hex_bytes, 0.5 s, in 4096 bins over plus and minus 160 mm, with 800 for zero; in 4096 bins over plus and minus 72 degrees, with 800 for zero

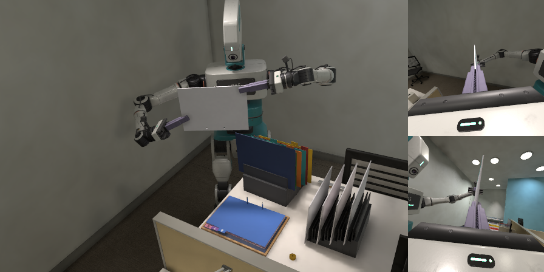R -153 683 1370, 89 -42 -15, -17 0 -99, 3. L 100 555 1328, -97 18 16, 16 0 99, 3. Base. Camera 1891, -5 50 87, 99 11 0

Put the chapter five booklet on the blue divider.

80D80380D8068087FAFFF8168007FD800800800D83800800800
